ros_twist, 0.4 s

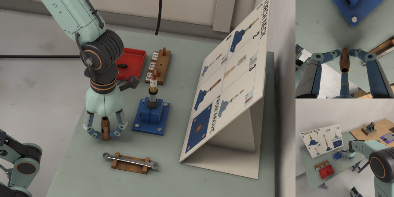R 424 -202 30, 0 0 -100, 15 -99 0, 26, tips 0 -21 146, 18 11 147, -18 11 147. Camera 526 -1018 907, 0 73 -68, 100 3 4

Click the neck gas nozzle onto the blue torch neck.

twist: {linear: {x: 0.000, y: 0.000, z: 0.000}, angular: {x: 0.00, y: 0.00, z: 0.00}}
gripper: {position: 0.003}
thumb: {thumb_x: 0.000, thumb_y: 0.045, thumb_z: -0.032}
index: {index_x: -0.059, index_y: -0.035, index_z: -0.052}
middle: {middle_x: 0.060, middle_y: -0.034, middle_z: -0.052}
